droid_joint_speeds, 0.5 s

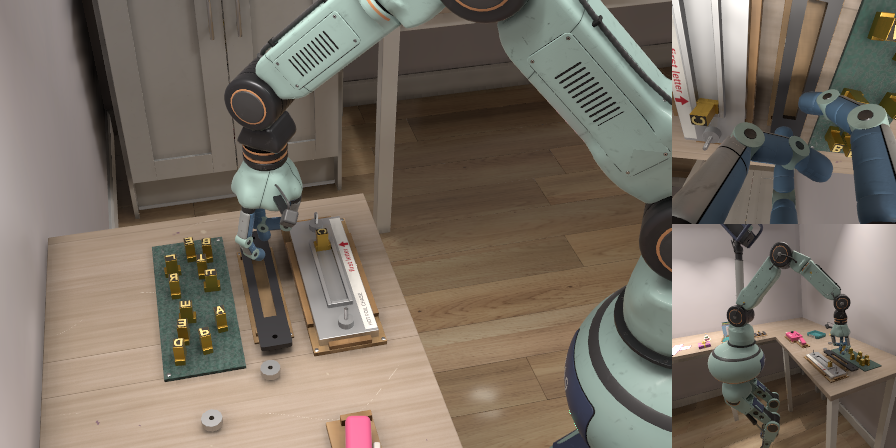R joints 17 31 97 4 43 -16, 485 -152 82, 2 0 -100, 100 -6 2, 33, tips 0 28 103, 20 11 147, -20 11 147. Torso joints 264. Base. Camera 320 775 922, 6 -76 -65, -100 -7 0

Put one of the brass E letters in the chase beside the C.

[-0.20, 0.24, -0.48, -0.04, 0.28, -1.76, 0.77, 0.000, 0.000, -0.002, 0.000, 0.000, 0.000, 0.000, 0.000, 0.000, 0.000, 0.000, 0.000, 0.000]
